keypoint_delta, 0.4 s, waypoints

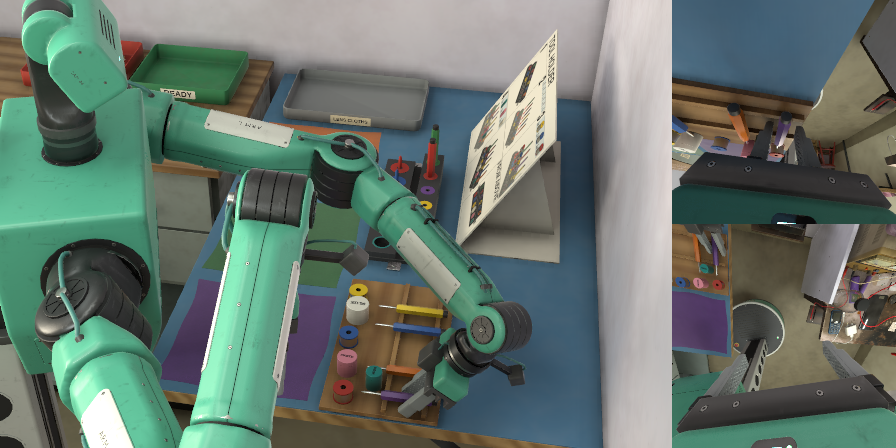R -79 824 842, -8 100 -1, 16 0 -99, 110. L 113 1134 1049, -57 82 10, -19 0 -98, 31. Base. Camera 1158, 0 60 80, 100 0 0

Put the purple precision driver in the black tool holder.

R500500500 L500499501500501500500501500 B500500500
